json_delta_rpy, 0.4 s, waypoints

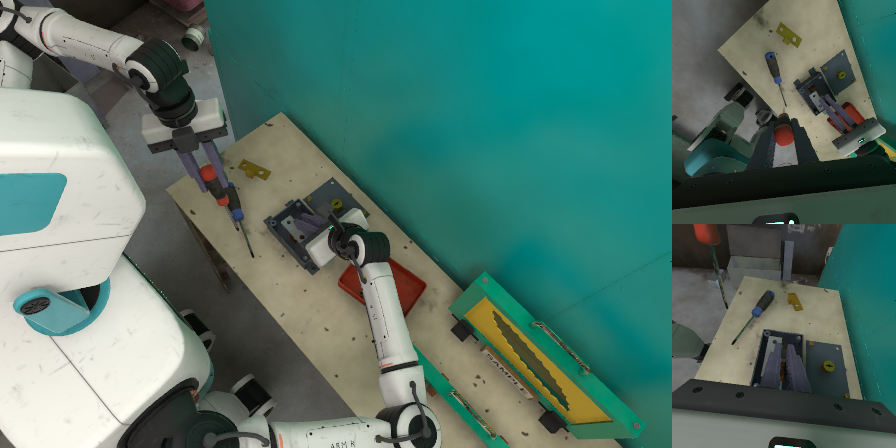R 459 3 79, 5 71 -71, 100 -7 0, 10. L 348 125 243, -2 -26 -97, 84 -53 12, 28. Base. Camera 158 -332 1049, 33 26 -91, 69 -72 4

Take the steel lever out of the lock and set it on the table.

{"right": {"position": {"x": -92.7, "y": -14.2, "z": -5.8}, "rotation": {"roll": 0.0, "pitch": 0.1, "yaw": 0.1}, "grip": 0.00}, "left": {"position": {"x": -0.2, "y": 0.0, "z": 0.2}, "grip": 0.00}}
